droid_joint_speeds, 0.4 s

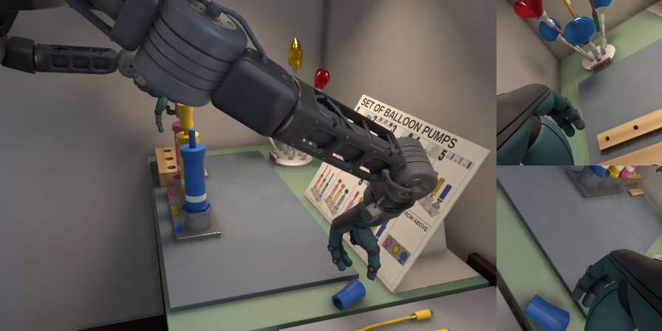R joints 46 36 -70 43 101 -66 -121, 529 -350 824, 15 -13 -98, -35 92 -17, 43, tips 15 18 124, 24 76 126, 6 76 125, -10 40 66. L joints -44 15 12 126 11 -48 13, 297 353 895, -1 -1 -100, -98 -18 1, 61, tips 15 -9 125, 23 -84 126, 6 -85 126, -10 -40 66. Torso joints 531. Base. Camera 176 -911 1285, 25 89 -38, 96 -27 -1

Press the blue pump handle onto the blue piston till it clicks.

[-0.01, -0.03, 0.02, -0.07, 0.01, 0.00, -0.06, 0.55, 0.000, 0.000, 0.000, 0.000, 0.000, 0.000, 0.000, 0.000, 0.000, 0.000, 0.000, 0.000, 0.00, 0.00, 0.00, 0.00, 0.00, 0.00, 0.00, 0.37, 0.000, 0.000, 0.000, 0.000, 0.000, 0.000, 0.000, 0.000, 0.000, 0.000, 0.000, 0.000, 0.000, 0.000, 0.000, 0.000]
